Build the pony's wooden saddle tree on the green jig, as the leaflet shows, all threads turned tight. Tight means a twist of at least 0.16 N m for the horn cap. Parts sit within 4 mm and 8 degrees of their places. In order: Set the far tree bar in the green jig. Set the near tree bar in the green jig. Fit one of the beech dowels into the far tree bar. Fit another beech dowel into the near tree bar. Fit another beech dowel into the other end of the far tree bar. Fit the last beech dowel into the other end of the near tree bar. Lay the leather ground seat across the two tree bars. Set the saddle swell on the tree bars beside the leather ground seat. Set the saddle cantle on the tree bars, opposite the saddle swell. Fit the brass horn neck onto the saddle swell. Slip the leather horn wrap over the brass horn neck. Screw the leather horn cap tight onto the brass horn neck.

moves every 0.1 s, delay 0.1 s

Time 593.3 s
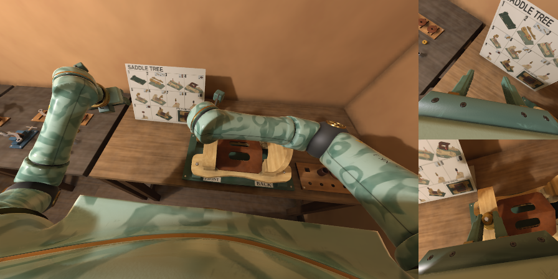C557 R504601330506581558599500490021e571568295 L412594353484579559596500526062e392587266

R500510499
R500512499
R500500500500500500500
R500500500499500500500
hold
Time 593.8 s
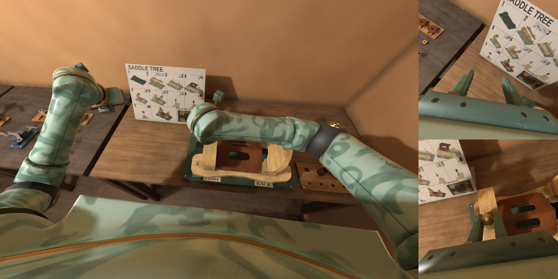C556 R504601330506581558599500490021e571568295 L412594353484579559596500526062e392587266

hold
hold
hold
R500498498498500500500
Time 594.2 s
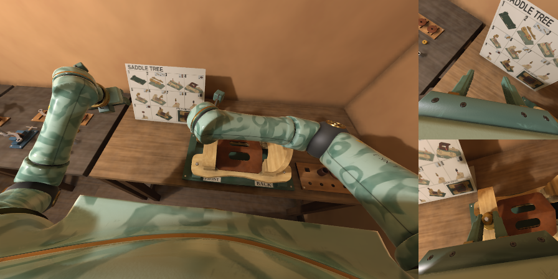C557 R504601330506581558599500490021e571568295 L412594353484579559596500526062e392587266

R500495498
R500485499
R500478499
R500483499
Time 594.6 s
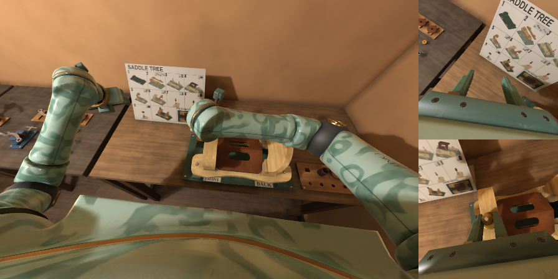C557 R504599330506582556599499490021e571566295 L412594353484579559596500526062e392587266

R500493499499500500500
R500499499
hold
R500501499
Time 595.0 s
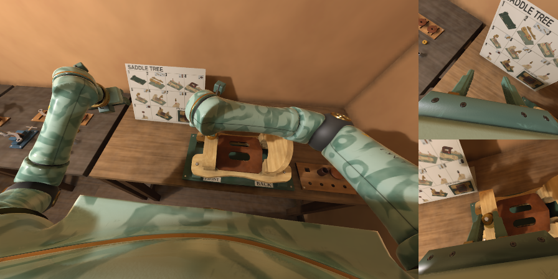C557 R504595330506583556599499490021e571563297 L412594353484579559596500526062e392587266

hold
hold
hold
R501500500501500500500
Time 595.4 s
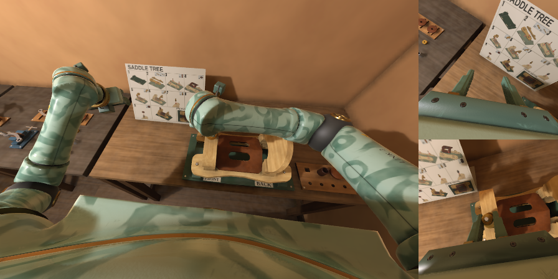C557 R504595330506583556599499490021e571564297 L412594353484579559596500526062e392587266

R501502500502499500500
R501504499
R500505499501500500500
R500506500
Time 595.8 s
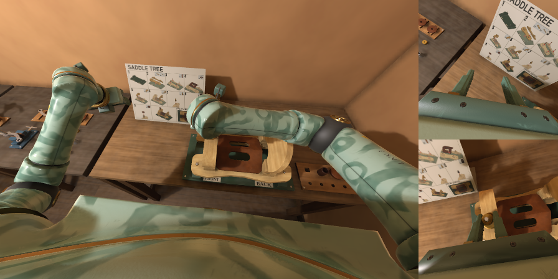C557 R504596330506582557600500490021e572565296 L412594353484579559596500526062e392587266

R500507499
R500505499
R500505499
R500505499
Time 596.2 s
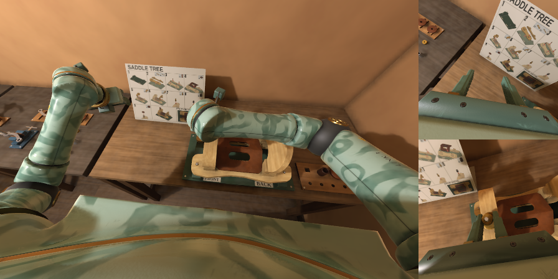C557 R504599330506582558599500490021e572566295 L412594353484579559596500526062e392587266

R500505499
R500505499
R501505499
R501506499
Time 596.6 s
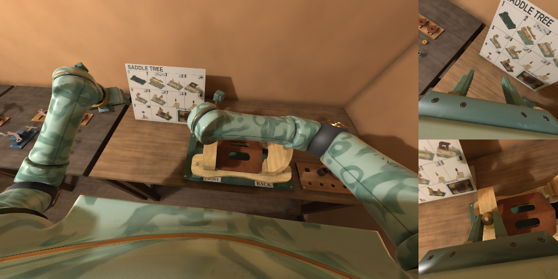C557 R504601330506581558600500490021e572568295 L412594353484579559596500526062e392587266

hold
R500499500500500500500
hold
hold
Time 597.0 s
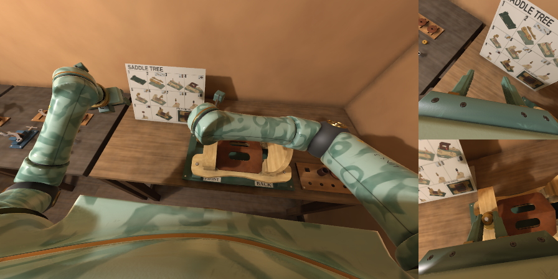C557 R504601330506581558600500490021e572568294 L412594353484579559596500526062e392587266

hold
hold
hold
R501500499499500500500
R501502499
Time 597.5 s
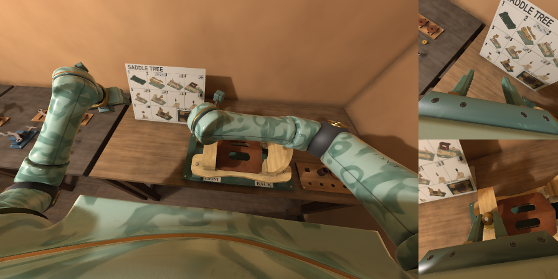C557 R504601330506581558600500490021e572568295 L412594353484579559596500526062e392587266

R501505499
R500507499
R500510499
R500512499
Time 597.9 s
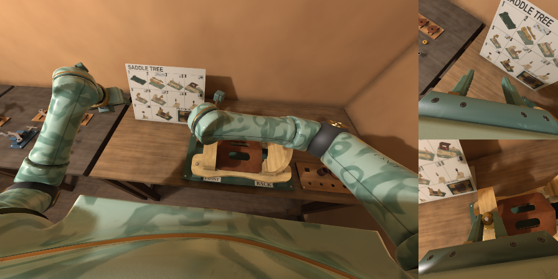C556 R504601330506581558600500490021e572568295 L412594354484579559596500526062e392587267

R500500500500500500500
R500499500499500500500
hold
hold
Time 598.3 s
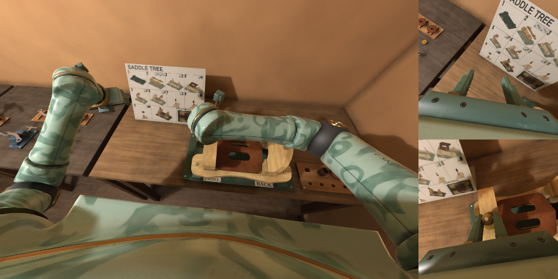C557 R504601330506581558600500490021e572568294 L413594353484579559596500526062e392587266

hold
hold
R501498499499500500500
R501494499
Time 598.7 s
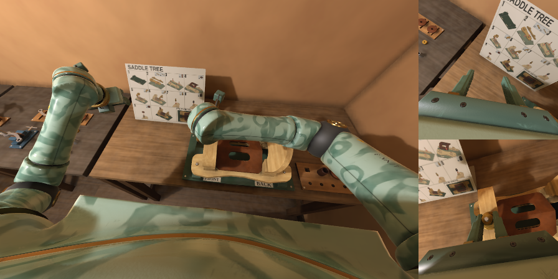C557 R504601330506581558600500490021e572568295 L412594353484579559596500526062e392587266

R500486498
R500479498
R500484498
R500492499499500500500
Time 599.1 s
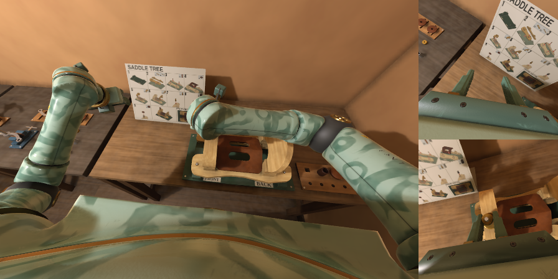C557 R504595330506582558600500490021e572565296 L412594353484579559596500526062e392587266

R500499499
R500501500
hold
hold
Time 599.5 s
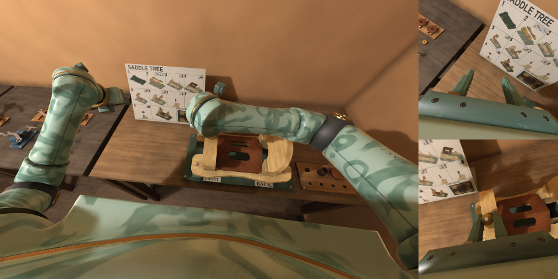C557 R504595330506582557599500490021e572563297 L412594353484579559596500526062e392587266

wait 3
R500501500501501500500
R500504500
R500505499
R500505499
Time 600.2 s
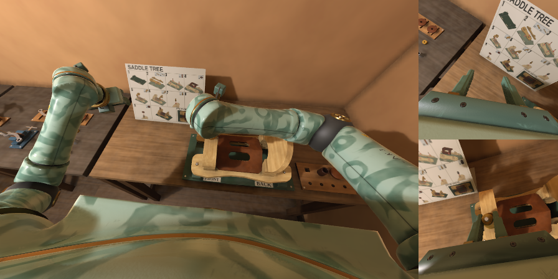C557 R504596330507582557599500489021e571564296 L412594353484579559596500526062e392587266

R500505499
R500505499
R500505499
R500505499
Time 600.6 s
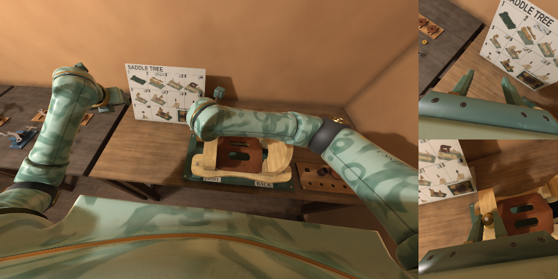C557 R504598330507582557599500489021e571566296 L412594353484579559596500526062e392587266

R500505499
R500505499
R500505499
R500505499
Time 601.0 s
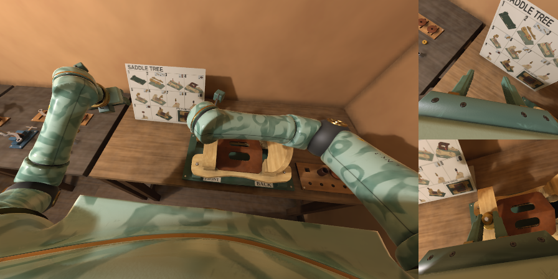C557 R504601330507582558599500489021e572567295 L412594353484579559596500526062e392587266

R500506499
R500499500500500500500
hold
hold
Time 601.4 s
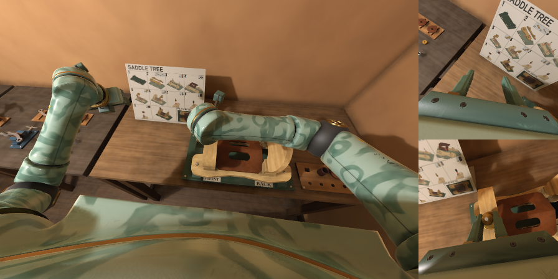C557 R504601330507581558599500489021e572567295 L412594353484579559596500526062e392587266

R500499499
hold
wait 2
R500501499499500500500
R500503499
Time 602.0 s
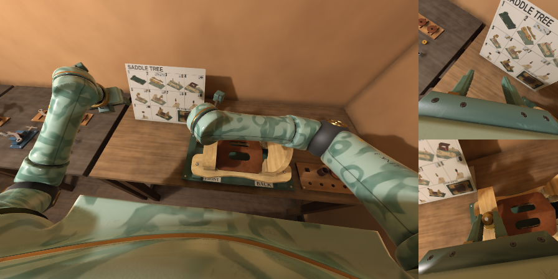C557 R504601330507581558599500489021e572567295 L412594353484579559596500526062e392587266

R500506498
R500508498
R500511498
R500499500500500500500
R500499499499500500500
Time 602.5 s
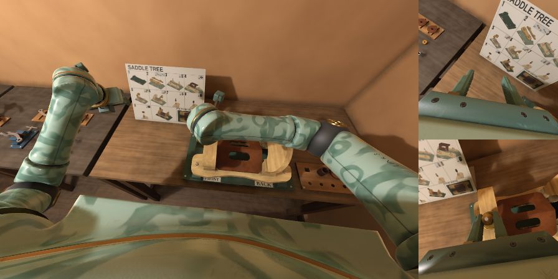C556 R504601330507581559599500489021e571567295 L412594353484579559596500526062e392587266

hold
hold
hold
hold
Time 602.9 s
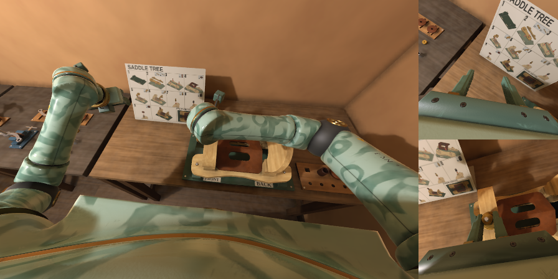C557 R504601330507581558599500489021e572567295 L412594353484579559596500526062e392587266

R500500499499500500517
hold
hold
hold
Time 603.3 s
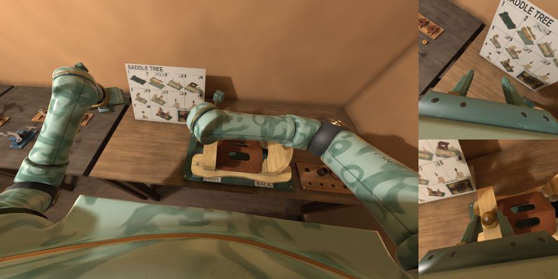C557 R504601330507582558599500489038e572567295 L412594353484579559596500526062e392587266

hold
hold
R501490499
R503480500
R509470502500501500500
